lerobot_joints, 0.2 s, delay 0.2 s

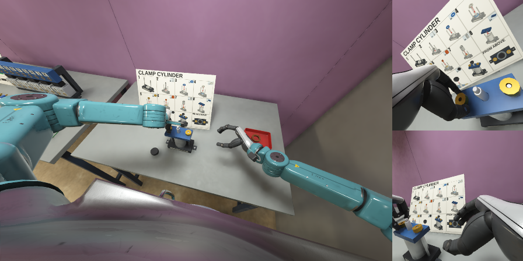R joints 44 43 -83 106 -34 -14 148, 426 -7 154, 2 87 -50, 98 9 19, 46, tips 15 17 125, 21 77 125, 4 77 125. L joints 65 52 -90 123 28 -88 101, 427 231 145, 0 0 -100, -92 -40 0, 14, tips 15 -27 125, 15 -68 126, 6 -43 74. Torso joints 437. Base. Head 14 54. Camera 102 18 634, 57 14 -81, 25 -97 0
{"right_j1.pos": 43.9, "right_j2.pos": 43.0, "right_j3.pos": -82.6, "right_j4.pos": 105.7, "right_j5.pos": -34.1, "right_j6.pos": -14.3, "right_j7.pos": 147.9, "right_grip.pos": 48, "right_thumb_x.pos": 14.9, "right_thumb_y.pos": 16.5, "right_thumb_z.pos": 124.6, "right_index_x.pos": 21.1, "right_index_y.pos": 76.9, "right_index_z.pos": 125.3, "right_middle_x.pos": 4.3, "right_middle_y.pos": 77.4, "right_middle_z.pos": 125.0, "left_j1.pos": 65.4, "left_j2.pos": 51.6, "left_j3.pos": -89.6, "left_j4.pos": 123.4, "left_j5.pos": 27.5, "left_j6.pos": -87.9, "left_j7.pos": 100.5, "left_grip.pos": 14, "left_thumb_x.pos": 15.5, "left_thumb_y.pos": -26.8, "left_thumb_z.pos": 124.6, "left_index_x.pos": 15.4, "left_index_y.pos": -67.6, "left_index_z.pos": 125.6, "left_middle_x.pos": 5.8, "left_middle_y.pos": -43.1, "left_middle_z.pos": 73.5, "t1.pos": 436.8, "forward.pos": 0.0, "left.pos": 0.0, "turn_left.pos": 0.0, "pan.pos": 14.3, "tilt.pos": 54.3}

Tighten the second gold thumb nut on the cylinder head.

{"right_j1.pos": 43.7, "right_j2.pos": 42.9, "right_j3.pos": -82.4, "right_j4.pos": 105.4, "right_j5.pos": -34.3, "right_j6.pos": -14.2, "right_j7.pos": 147.9, "right_grip.pos": 48, "right_thumb_x.pos": 15.0, "right_thumb_y.pos": 15.8, "right_thumb_z.pos": 124.6, "right_index_x.pos": 21.1, "right_index_y.pos": 76.9, "right_index_z.pos": 125.3, "right_middle_x.pos": 4.4, "right_middle_y.pos": 77.5, "right_middle_z.pos": 124.9, "left_j1.pos": 67.0, "left_j2.pos": 56.8, "left_j3.pos": -92.4, "left_j4.pos": 124.3, "left_j5.pos": 26.9, "left_j6.pos": -74.4, "left_j7.pos": 88.0, "left_grip.pos": 0, "left_thumb_x.pos": 15.6, "left_thumb_y.pos": -36.8, "left_thumb_z.pos": 121.8, "left_index_x.pos": 16.4, "left_index_y.pos": -57.5, "left_index_z.pos": 122.8, "left_middle_x.pos": 5.8, "left_middle_y.pos": -43.2, "left_middle_z.pos": 72.2, "t1.pos": 438.0, "forward.pos": 0.1, "left.pos": 0.0, "turn_left.pos": 0.0, "pan.pos": 14.3, "tilt.pos": 54.3}
